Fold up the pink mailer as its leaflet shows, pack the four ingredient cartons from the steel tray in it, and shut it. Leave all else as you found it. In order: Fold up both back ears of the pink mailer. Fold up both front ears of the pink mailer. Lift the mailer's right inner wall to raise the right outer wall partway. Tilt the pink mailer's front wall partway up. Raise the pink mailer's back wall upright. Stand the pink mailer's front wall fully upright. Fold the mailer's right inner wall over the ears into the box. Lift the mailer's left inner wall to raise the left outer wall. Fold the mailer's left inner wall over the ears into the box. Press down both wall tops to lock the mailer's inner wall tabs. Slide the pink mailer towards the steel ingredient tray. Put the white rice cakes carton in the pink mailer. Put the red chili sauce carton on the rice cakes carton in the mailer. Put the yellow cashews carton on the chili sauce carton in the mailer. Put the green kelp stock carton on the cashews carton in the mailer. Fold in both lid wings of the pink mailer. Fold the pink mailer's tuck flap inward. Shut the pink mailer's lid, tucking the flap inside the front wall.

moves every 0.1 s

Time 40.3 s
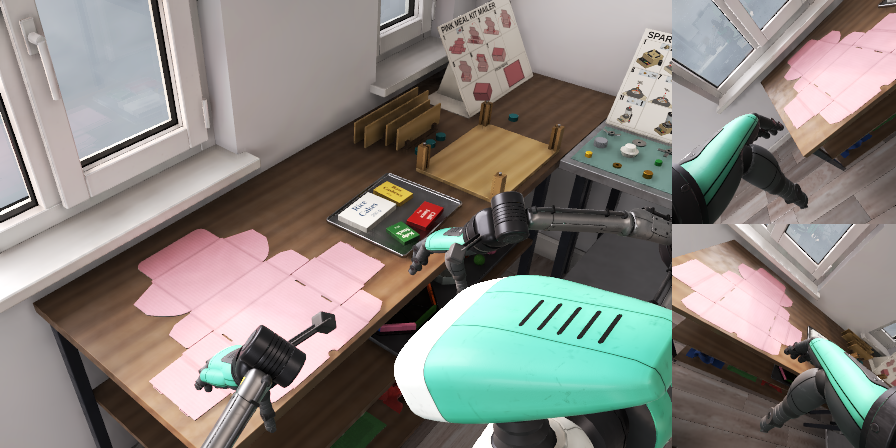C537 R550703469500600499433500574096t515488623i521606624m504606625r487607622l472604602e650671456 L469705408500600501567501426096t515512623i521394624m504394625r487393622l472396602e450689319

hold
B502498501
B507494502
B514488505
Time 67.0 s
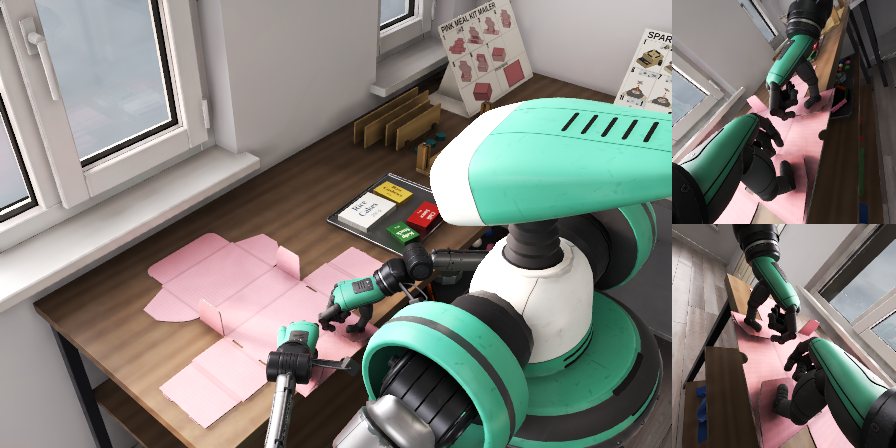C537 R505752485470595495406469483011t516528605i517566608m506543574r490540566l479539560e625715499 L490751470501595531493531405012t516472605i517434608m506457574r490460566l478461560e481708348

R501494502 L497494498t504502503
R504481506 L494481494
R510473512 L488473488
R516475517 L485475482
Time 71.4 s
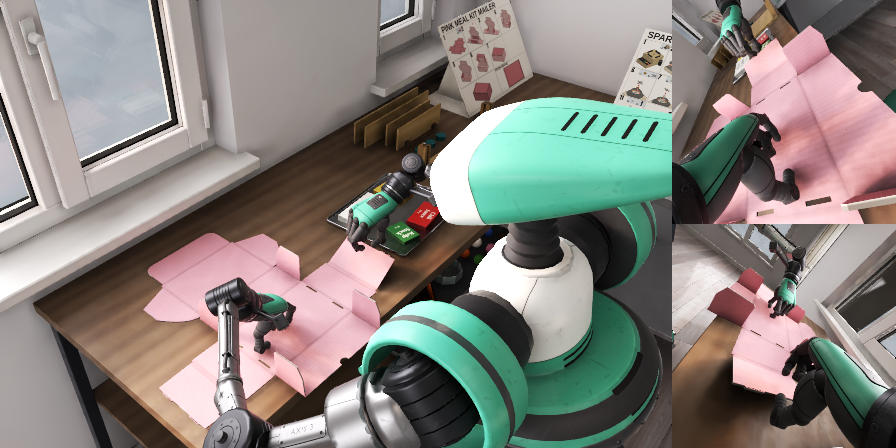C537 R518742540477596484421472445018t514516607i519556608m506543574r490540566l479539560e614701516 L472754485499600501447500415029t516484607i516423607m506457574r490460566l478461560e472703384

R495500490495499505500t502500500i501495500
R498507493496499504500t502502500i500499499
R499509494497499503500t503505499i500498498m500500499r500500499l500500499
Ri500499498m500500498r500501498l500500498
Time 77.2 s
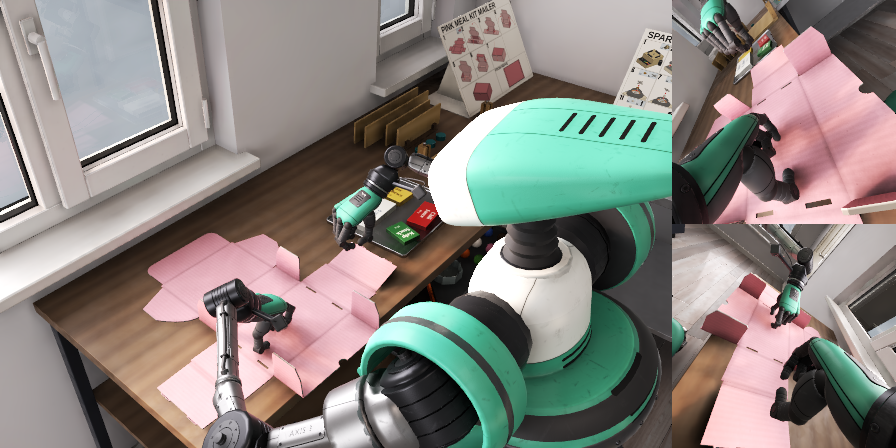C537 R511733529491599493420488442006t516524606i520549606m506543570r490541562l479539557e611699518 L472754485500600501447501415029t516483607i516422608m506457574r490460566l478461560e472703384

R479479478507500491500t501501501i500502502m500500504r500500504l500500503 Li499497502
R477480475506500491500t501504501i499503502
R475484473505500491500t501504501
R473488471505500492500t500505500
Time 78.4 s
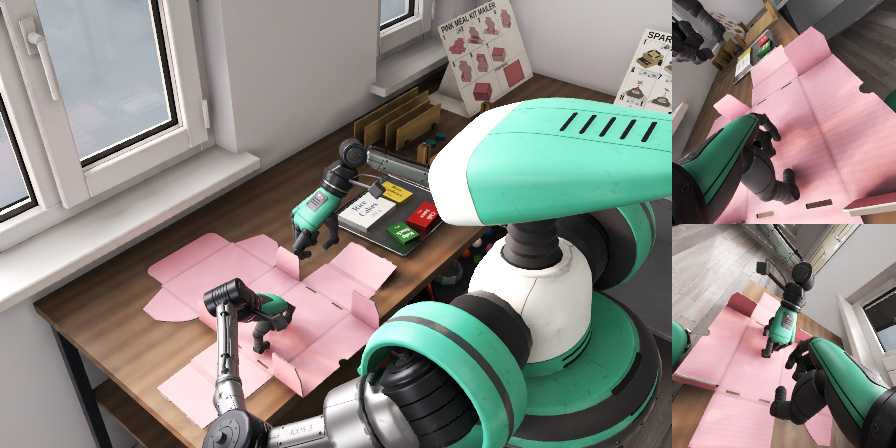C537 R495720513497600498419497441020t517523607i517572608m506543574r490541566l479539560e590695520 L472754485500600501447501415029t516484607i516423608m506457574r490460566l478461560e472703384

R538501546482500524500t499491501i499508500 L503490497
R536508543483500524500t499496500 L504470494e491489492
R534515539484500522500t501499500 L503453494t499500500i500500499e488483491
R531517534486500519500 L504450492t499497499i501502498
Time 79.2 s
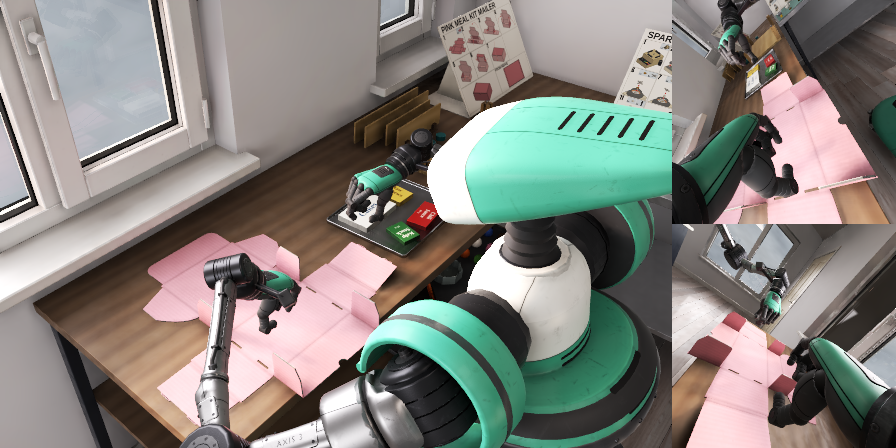C537 R518719536463588470432452445028t516517607i516577608m506543574r490541566l479539560e615701516 L477728471500600501447500415020t517477606i517428607m506457574r490460566l479461559e466695372

R515486509509496490500 L517500452t500499500i500505500m500500501
R514487508508496490500 L516503453500502499500m500500501
R509493505505497494500 L514511460503506497500t501496500
L511517470505510495500t501496499i501504499m500500499r500500499l500500499
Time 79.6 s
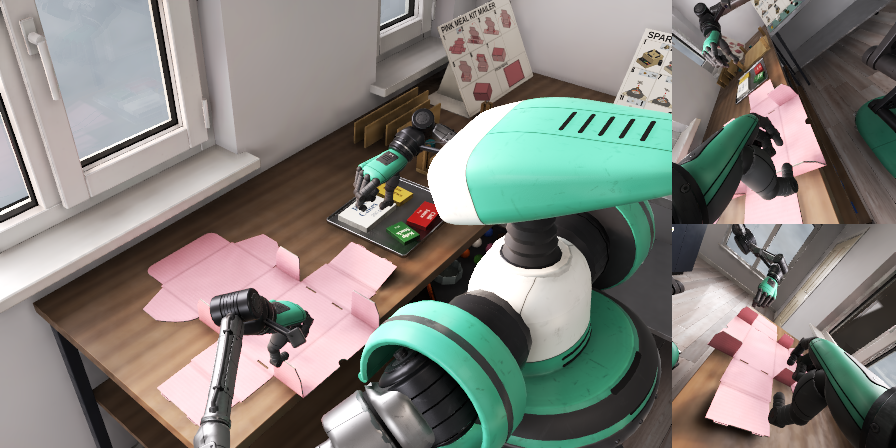C537 R523715539474594477430465438028t516517607i516577608m506543574r490541566l479539560e615695520 L483731454502600504442504418016t517475607i517432608m506456575r490459566l479461560e468692352

R500501500 L506514483504508496500t501490497i502510496m500500497r500500497l500500498
Lt500501500i500500501m500500499r500501500l500500501
Lt500502501i499496502m500500501r500500501l500500501
hold
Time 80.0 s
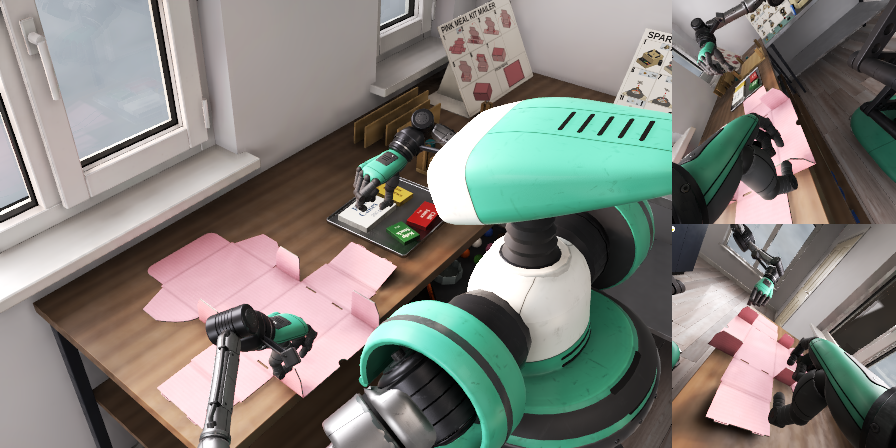C537 R523715539474594477430465438028t516517607i516577608m506543574r490541566l479539560e615695520 L484733451505600506438508422013t517473606i517434608m506457574r490460566l479461560e470691348

hold
R500500500t500498504i500503506m500500505r500499501
Rt501491512i500512514m499503520r500498512l500499504
Rt501481516i502522516m498524542r498509538l501500525
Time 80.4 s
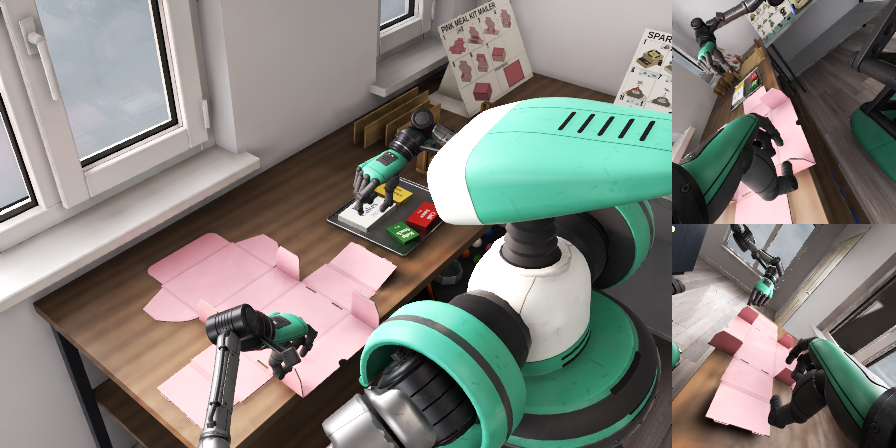C537 R523715540474594477430465438034t517514613i516583616m506543582r490539570l479539561e615695520 L484734451505600506438508422014t517474606i517433608m506456574r490460566l479461560e470691348

Rt498476510i504522508m498555543r496542552l497523545
Rt499482504i505512502m499552527r496567538l491557538
Rt500490499i503505499m500535507r499554514l493556517
Rt499496500m500516500r501522500l496539496
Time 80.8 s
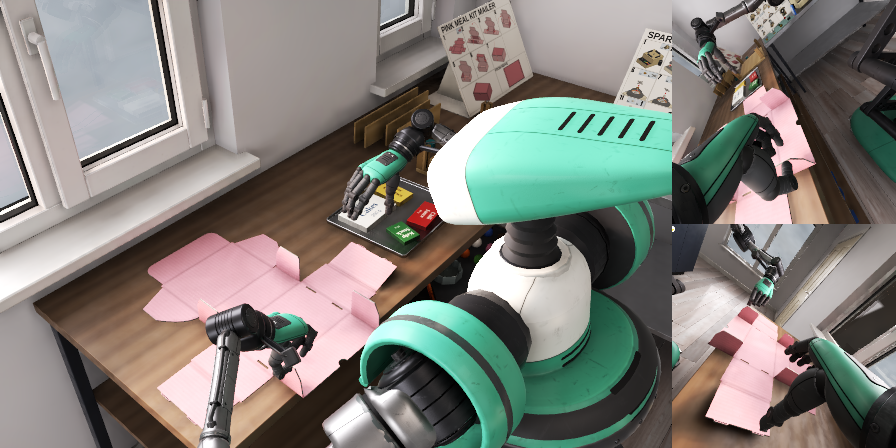C537 R523715540474594477430465438096t516488623i521605624m504601626r487602623l472593607e615695520 L484734451505600506438508422014t517474606i517433608m506456574r490460566l479461560e470691348

Rr501508498l500516494
Rt499500500
Rl501503498
Rm500499500
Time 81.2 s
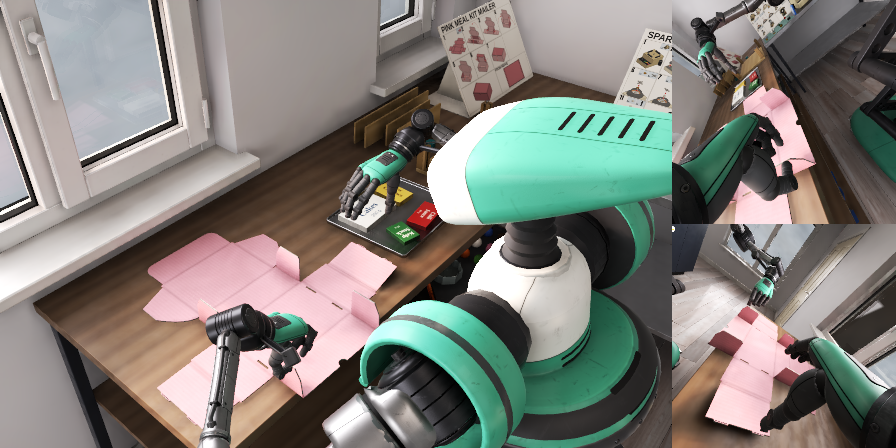C537 R523715540474594477430465438096t515488623i521606624m504606626r487607621l472603603e615695520 L484734451505600506438508422014t517474606i517433608m506456574r490460566l479461560e470691348

Ri499500500m500486500r500494501l501500500
Ri497500500m500459489r500468498l501484506
Ri495500500m501445466r502439474l504453499
Rm502457453r503445449l506439473
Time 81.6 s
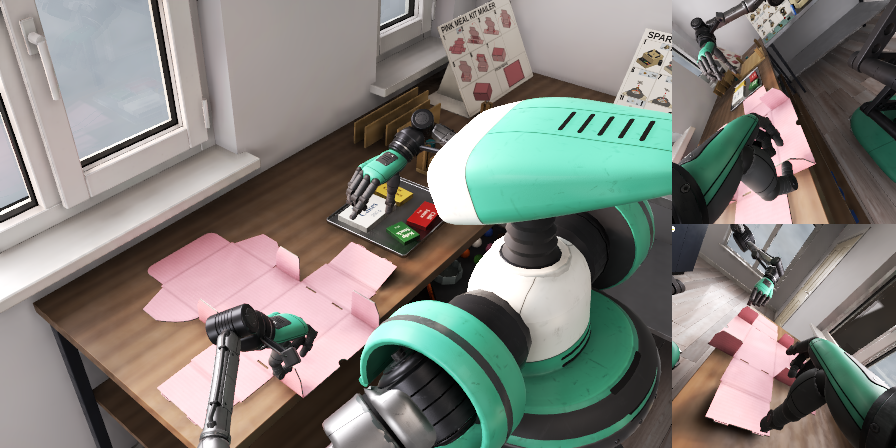C537 R523715540474594477430465438077t515488623i517606624m505553602r487554606l475565607e615695520 L484734451505600506438508422014t517474606i517433608m506456574r490460566l479461560e470691348

Rm502481464r503472454l505459452
Rm501496483r501495476l503486463
Rm500500494l500500483
Rm500500498r500500498l501500497
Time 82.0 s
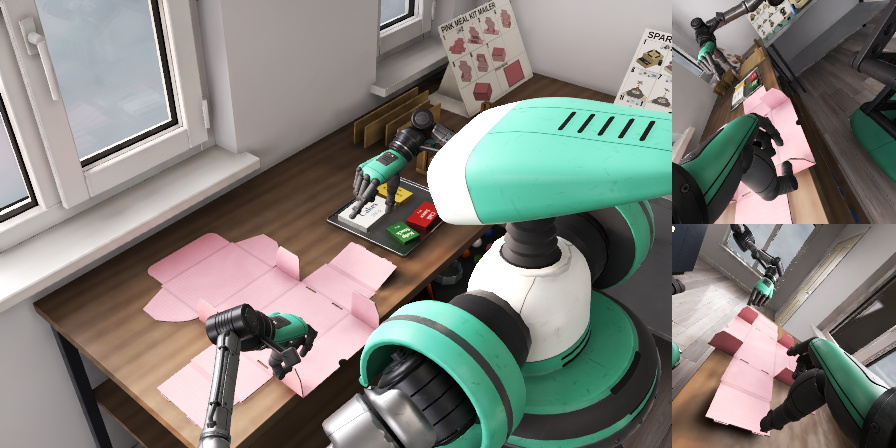C537 R523715540474594477430465438072t515488623i515606624m506544575r490540570l478538562e615695520 L484734451505600506438508422014t517474606i517433608m506456574r490460566l479461560e470691348

R500502500t500510502i500495502r500501496l500501497
R500506501500501499500t500515502i500490502
R500510501500502499500t500515498i500489501
R500511502501502499500t500511493i500488497r500500499
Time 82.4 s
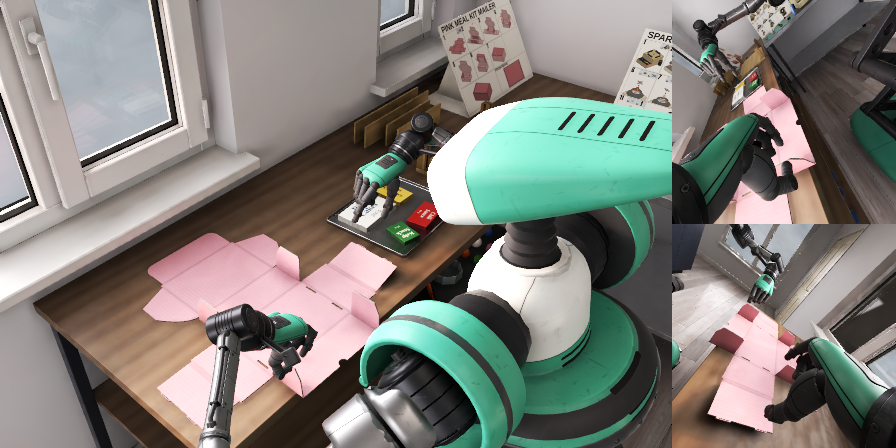C537 R523718540475594477429466439050t515504623i516594625m506544574r490541567l478539560e615695520 L484734451505600506438508422014t517474606i517433608m506456574r490460566l479461560e470691348

R501511502t500510487i499489491
R500511502501502499500t501510485i500488484
R500511502t501511489i501489486
R500511502500502499500t500506494i501490492
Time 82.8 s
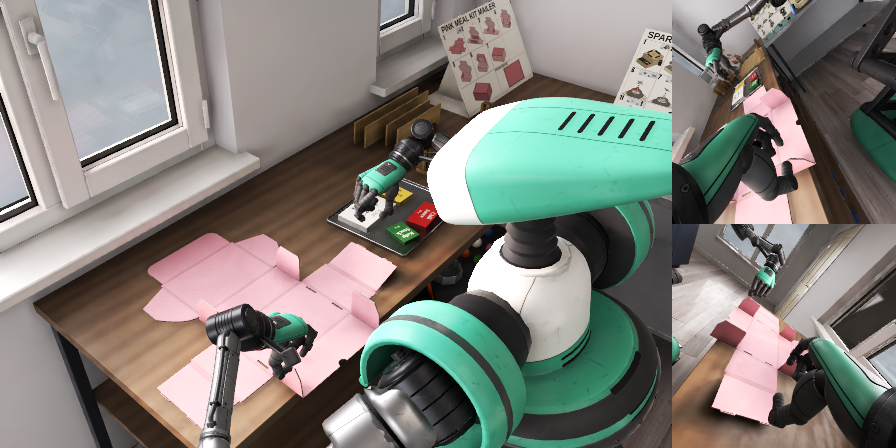C537 R523723541475595479427468440027t516518607i516577609m506544574r490540566l478539560e616696519 L484734451505600506438508422014t517474606i517433608m506456574r490460566l479461560e470691348

R500512502500502500500i501497497 L497498508
R500512502501502500500t500503499i500497499 L489495525
R500511502501502499500i500497499m500500499r500500499l501500499 L482495540e491510543
R500511502t501500500i500499500m500499500r500499500l501500500 L481499547499499501500
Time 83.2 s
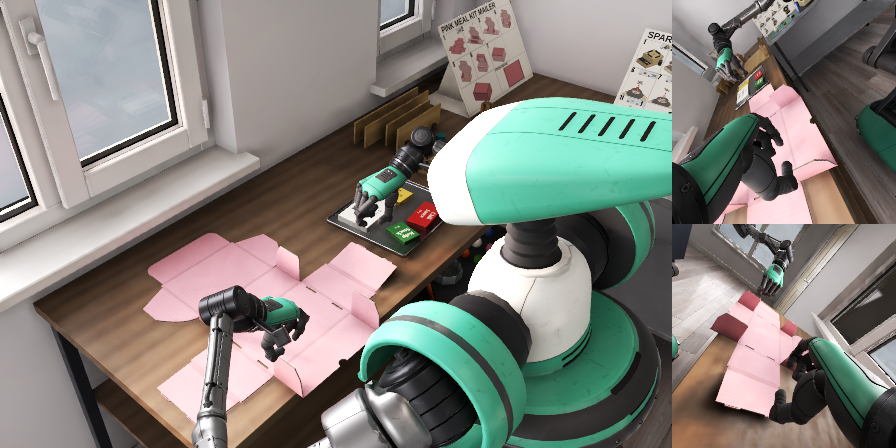C537 R523728542476595480425469442022t516521606i517572607m506544574r490540566l479539559e616698518 L479732462505600506438507422014t517474606i517433608m506456574r490460566l479461560e468694357

R500511502501502499500t500501500i500498500m500500499r500500499 L482506547498497502500
R501511502t500506499i501494498m500500497r500500498l500501498 L483514545497495503500
R501511502501502500500t500499500i500499500m500500501r500501500l500501500e503500500 L485522539497494503500
R501511502t500499501i499502501m500500502r500500501l500500501 L489528532498495503500
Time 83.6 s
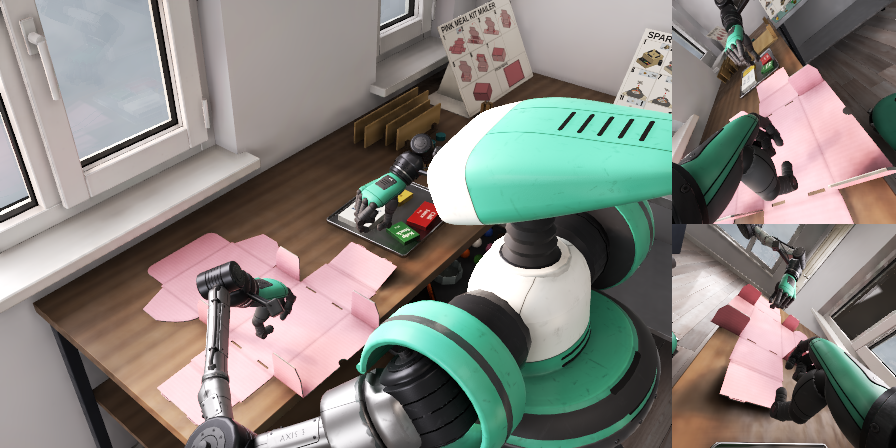C537 R523733543476595482423470443019t516522606i517570607m506543573r490541565l479540559e617699518 L473739480502600501444502417014t517474606i517433608m506456574r490460566l479461560e468697377

R500511502500502499500m500500502 L492532522499496502500
R500511502500502499500 L496533511
R500511501501502499500i500501500 L499533502500499501500
R500511501 L500529499
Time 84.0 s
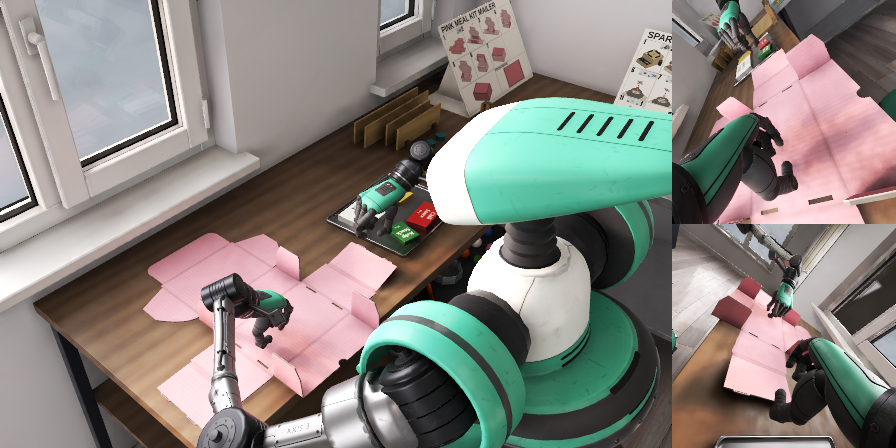C537 R523737543477596483422471445021t516522607i517572608m506543574r490540566l479539560e617699517 L471752484500600500446500416014t517474606i517433608m506456574r490460566l479461560e471701384

R500511501501501499500 L500521499
R501512502500502499500 L500511499
R500515502 L500509498
R498518501
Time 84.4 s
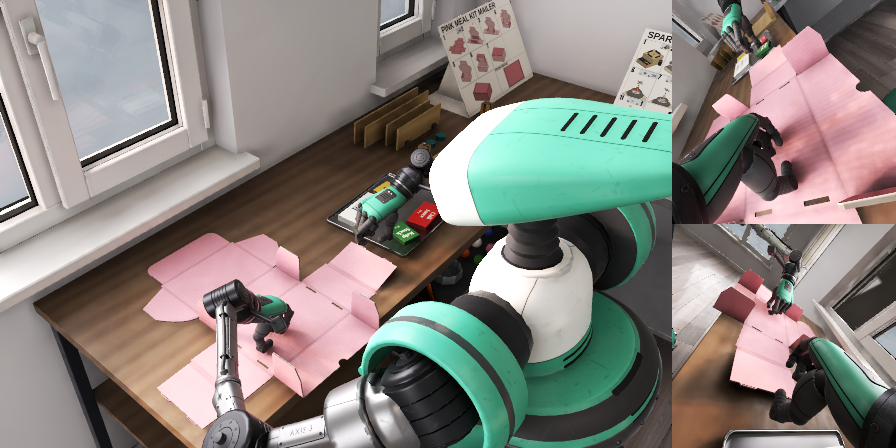C537 R523743544477596484420472446021t516522607i517573608m506543574r490540566l479539560e616701516 L471754485500600501446501416013t517473605i517433606m506456574r490460566l479461560e472703384

R498519500
R499519500 Lt500501502
R498518499501500500500 Li499499502
R496517497 Lt499501502
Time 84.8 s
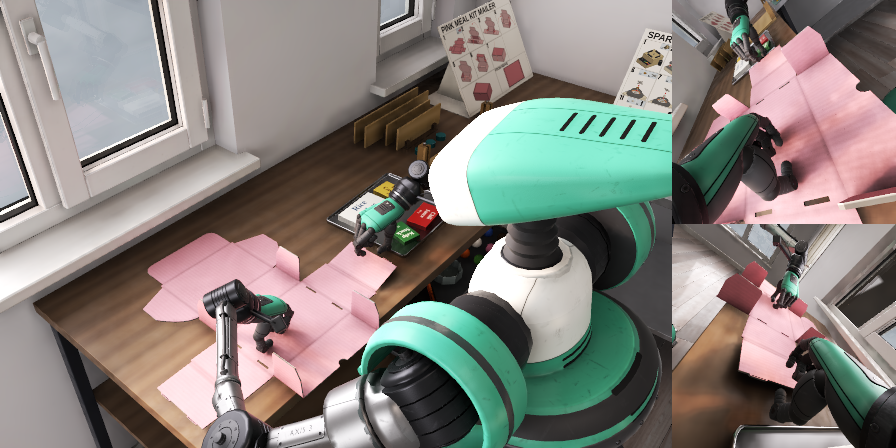C537 R523750544477596484420472446021t516522607i517573608m506543574r490540566l479539560e615703515 L472754485500600501446501416013t517473605i517433606m506456574r490460566l479461560e472703384

R493513494 Li499498503
R492506493
R492499493 Lt499501502
R494492494
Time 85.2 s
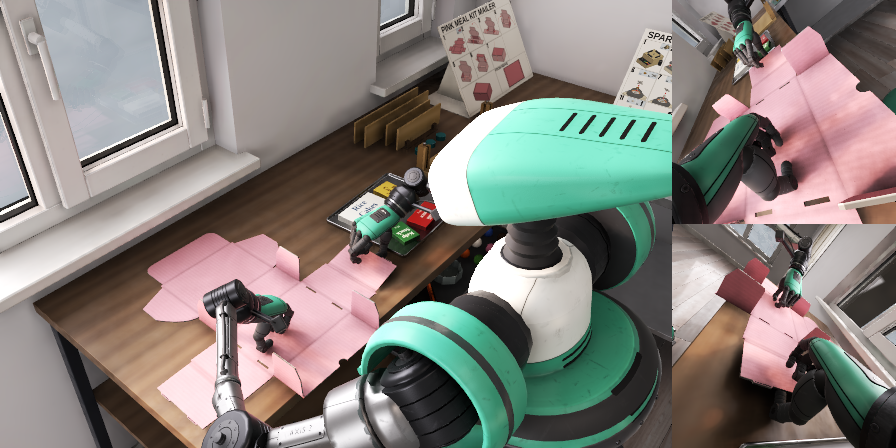C537 R520752540477596484420472446021t516522607i517573608m506543574r490540566l479539560e614705514 L472754485500600501446501416013t517473606i517433607m506456574r490460566l479461560e472703384

R494488495 Lt499501502i499497503
R494485495499500501500
R493485494498500502500t501505499i501495500 Lt499502503
R492487493498499502500t500501499 Li499497504
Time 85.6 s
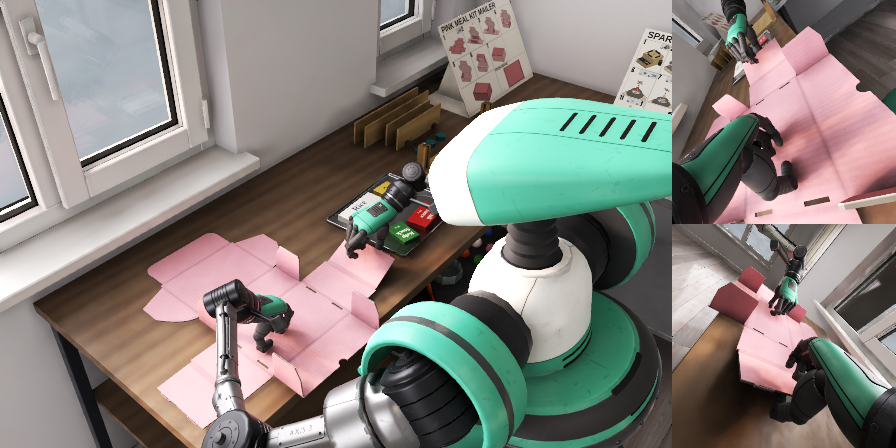C537 R518746538475595483421470446018t517523606i517570608m506543574r490540566l479539560e614704514 L472754485500600501446501416013t517473606i517433607m506456574r490460566l479461560e472703384

R492490493i500495500
R492491493t500499500i500495500
R495493494i500495500 Li499496503
R500495496i500495500
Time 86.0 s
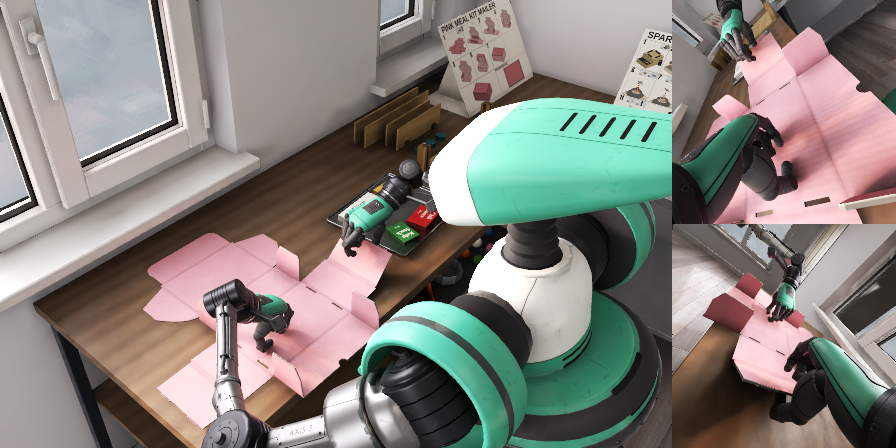C537 R515743535475595482422469446017t516522606i518565608m506543574r490540566l479539560e614704514 L472754485500600501446501416013t517473607i517434608m506456574r490460566l479461560e472703384

R503497497499499500500i500495500 Lt499502502i499495503
Ri500495500
Ri500495500 Li499495503
R499501501500500500500i500495500
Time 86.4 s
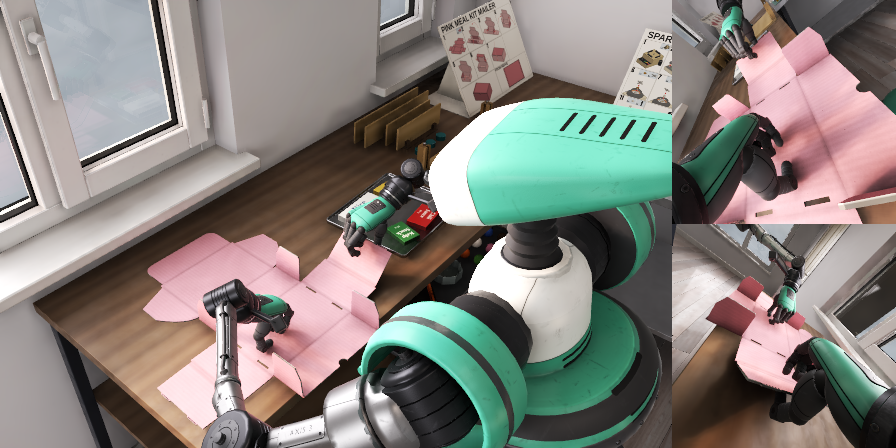C537 R516742534475595481422469445014t516522606i518558608m506543574r490540566l479539560e615704514 L472754485500600501446501416013t517473607i517433607m506456574r490460566l479461560e472703384

Ri500495500
Ri501495500 Lt499503502i499494504
Ri500499500
Rt501505499i501497497m500500499r500500499l500500499
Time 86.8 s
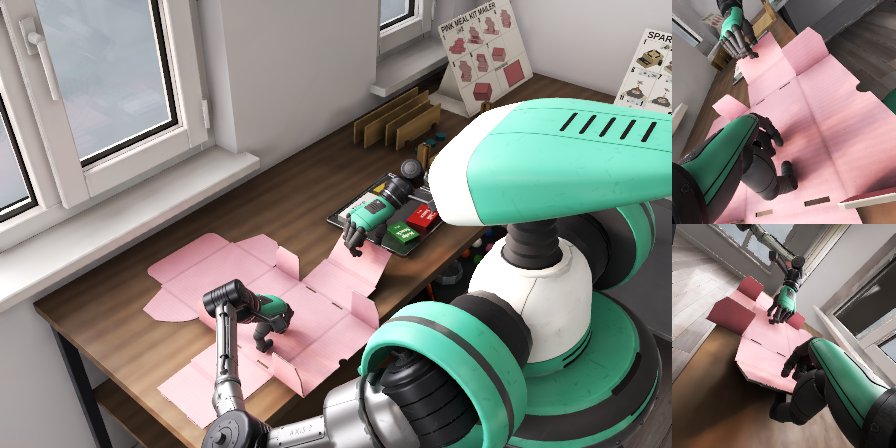C537 R516742534475595482422469445011t516522607i519554608m506543574r490540566l479539560e615704514 L472754485500600501446501416013t517473607i517433608m506456574r490460566l479461560e472703384

Rt501512496i502491493m500500497r500500497l500500497 Li499494503
Rt502518494i503486490l501500497
Rt502515494i503488492m500500497r500500497l501501497 Li499493503
Rt502515494i503486493m500500497r500500497l501501498 Lt499503502i498493504
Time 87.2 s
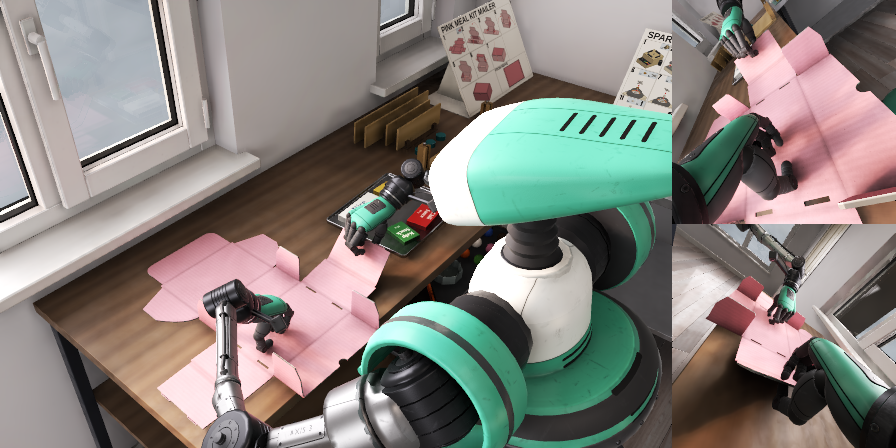C537 R516742534475595482422469445000t517532606i520548604m506543571r490541563l479540556e615704514 L472754485500600501446501416013t517473606i517433607m506456574r490460566l479461560e472703384

Rt502516492i503486492m500500497r500500497l500500498
Ri503485490m500500497r500500497l500500498 Lt499504502
Ri504484488m500500497r500500497l500500498
Rt503515489i504484487m500500497l500501498
Rm500500497r500501497l500501498 Li498493504
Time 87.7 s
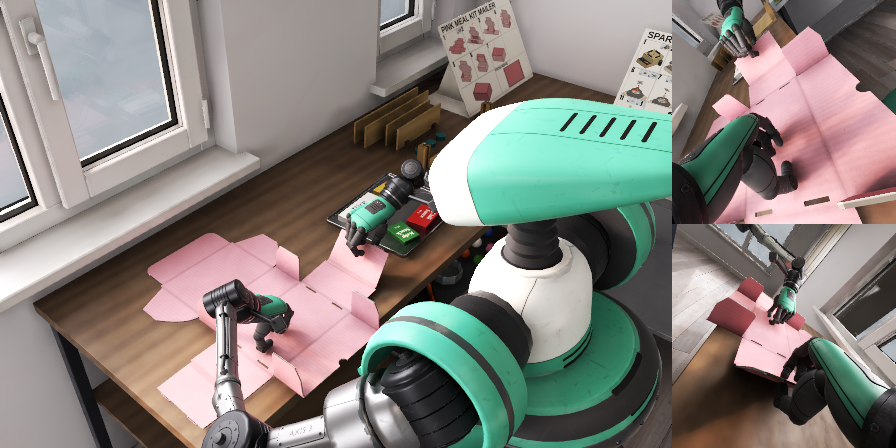C537 R516742534474595481423468445000t517534607i520549606m507544566r490540559l479540553e615704514 L472754485500600501446501416013t517473606i517433607m506456574r490460566l479461560e472703384

R499498501501501499500 Lt499504502
R499493501503501497500m500501498l500501498 Li498492504
R496487498505500494500m500501498r499501499e500489508
R490482492506500491500
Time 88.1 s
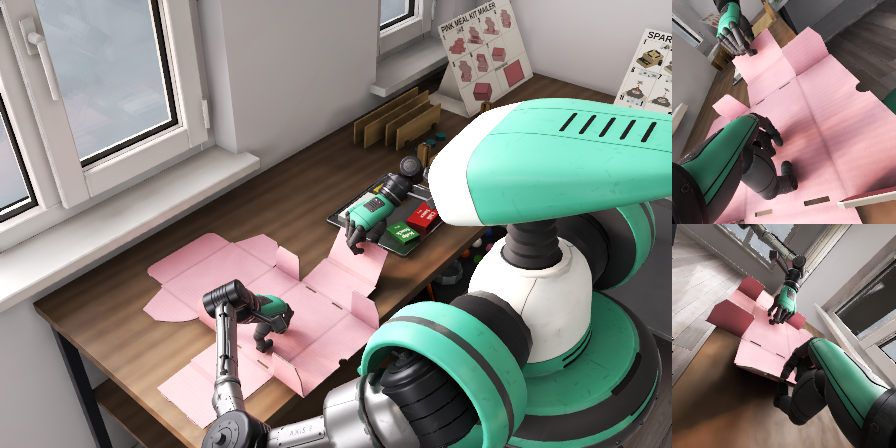C537 R516740533478596485421473444000t517534607i520549606m507545563r490541556l478542551e615702515 L472754485500600501446501416013t517473606i517433607m506456574r490460566l479461560e472703384

R485478486507501489500 Lt499505502
R481478482508501488500
R478479478508500489500
R476480475506500490500 Li499495503
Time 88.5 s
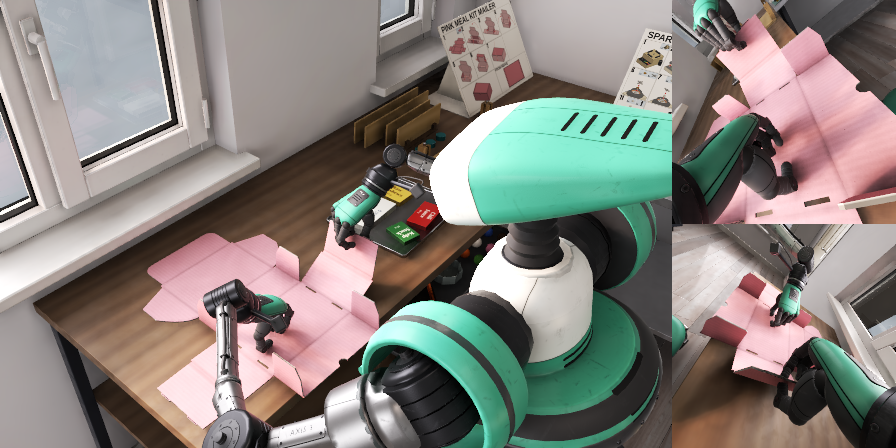C537 R511730528493600496418492443000t517533607i520547606m507547562r490542556l478542551e609698519 L472754485500600501446501416015t517474606i517433607m506456574r490460566l479461560e472703384

R473483472505500491500 Lt500499500i500501501m500500499r500500499l500500499
R470487469504500491500 Lt501496499i501504499m500500497r500500497l500500497
R467493466504501491500 Lt501495499i501505499l501500497
R466502465504501491500i503488490r500501500 Lm500500497r500500497
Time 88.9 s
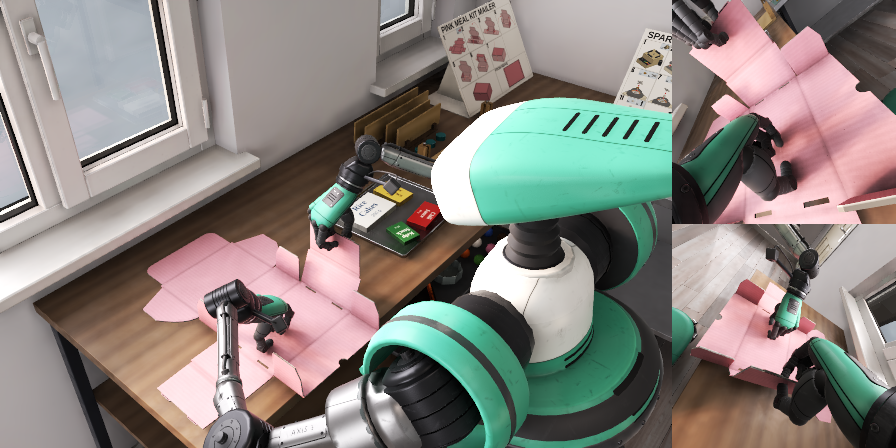C537 R502723518504600504419506442000t516532608i520546606m507547562r490542556l478542551e595695520 L472754485500600501446501416012t517473605i518435606m506456572r490460564l479461558e472703384

R467510466504501491500 Lt501498500i500501500m500500497r500500497l501499498
R469518469505501490500 Li500499501m500500497l500500498
R479513482502501495500t502510494i502492495m500499501 Lt500501501m500500497r500499498l500500498
R498496505494501506500t500501500i500498500m500501501 Li499498502l500499499
